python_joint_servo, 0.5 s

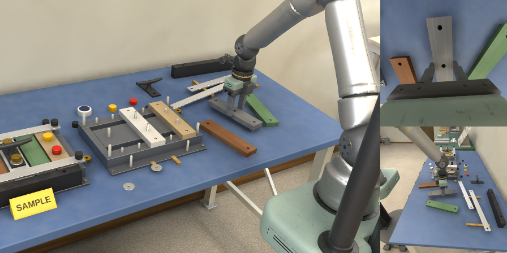R joints 18 36 16 105 -14 41 -5, 548 -48 814, 0 1 -100, 19 -98 0, 46. Torso joints 452. Base. Camera -492 926 1592, 68 -52 -52, -55 -83 11
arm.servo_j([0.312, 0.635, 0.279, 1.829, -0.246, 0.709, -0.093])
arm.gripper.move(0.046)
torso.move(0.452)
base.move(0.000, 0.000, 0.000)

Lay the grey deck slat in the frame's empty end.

arm.servo_j([0.219, 0.522, 0.310, 1.792, -0.196, 0.856, 0.009])
arm.gripper.move(0.033)
